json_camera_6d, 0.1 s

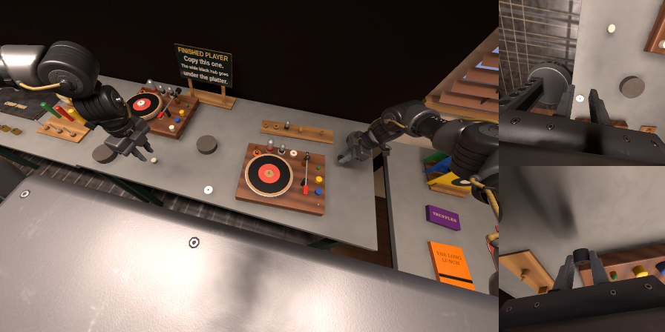R 409 -38 794, -29 42 86, -18 86 -48, 27. L -342 -40 596, 0 49 87, 35 -81 46, 26. Base. Camera 752, 0 -49 -87
{"right": {"position": [0.409, -0.038, 0.794], "rotation": [0.939, 0.296, 0.176, -0.180, 0.858, -0.480], "gripper": 0.027}, "left": {"position": [-0.342, -0.040, 0.596], "rotation": [-0.937, -0.304, 0.171, 0.349, -0.815, 0.463], "gripper": 0.026}, "base": [0.000, 0.000, 0.000]}

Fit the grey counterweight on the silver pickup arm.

{"right": {"position": [0.380, -0.049, 0.787], "rotation": [0.983, -0.053, 0.178, 0.134, 0.867, -0.480], "gripper": 0.000}, "left": {"position": [-0.343, -0.040, 0.596], "rotation": [-0.937, -0.304, 0.172, 0.349, -0.815, 0.463], "gripper": 0.026}, "base": [0.000, 0.000, 0.000]}
